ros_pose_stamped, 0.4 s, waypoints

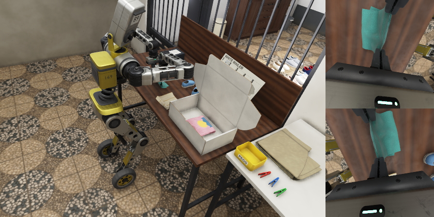R 366 20 873, 1 16 -99, 100 -1 1, 2. L 367 125 873, 1 -16 -99, -100 0 -1, 3. Base. Camera -439 -1218 1824, 43 63 -64, 86 -51 8
right_pose: {position: {x: 0.3657, y: 0.0204, z: 0.8733}, orientation: {x: -0.707, y: -0.702, z: -0.061, w: 0.055}}
right_gripper: {position: 0.0023}
left_pose: {position: {x: 0.3671, y: 0.1250, z: 0.8732}, orientation: {x: 0.704, y: -0.705, z: 0.059, w: 0.053}}
left_gripper: {position: 0.0033}
base: {forward: 0.0000, left: 0.0000, turn_left: 0.000}

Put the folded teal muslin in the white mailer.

right_pose: {position: {x: 0.3840, y: 0.0088, z: 0.9557}, orientation: {x: -0.705, y: -0.704, z: -0.076, w: 0.035}}
right_gripper: {position: 0.0018}
left_pose: {position: {x: 0.3839, y: 0.1157, z: 0.9548}, orientation: {x: 0.702, y: -0.707, z: 0.075, w: 0.034}}
left_gripper: {position: 0.0022}
